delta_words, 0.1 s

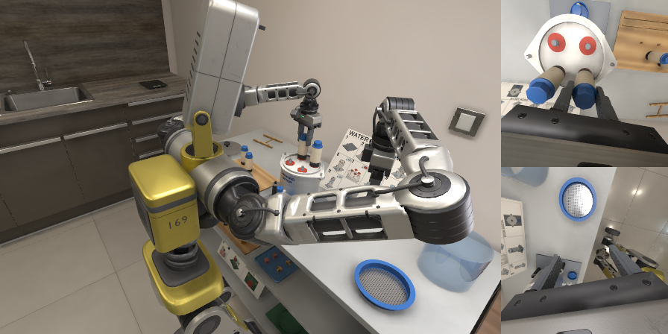R 329 415 582, 0 100 0, -44 0 -90, 88. L 229 483 992, 0 100 0, -50 0 87, 39. Base. Camera 767, 1 53 85, 100 -3 0

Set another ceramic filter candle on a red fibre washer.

R right 0 L right 1 down 1 cw 5 close 10 B500500500
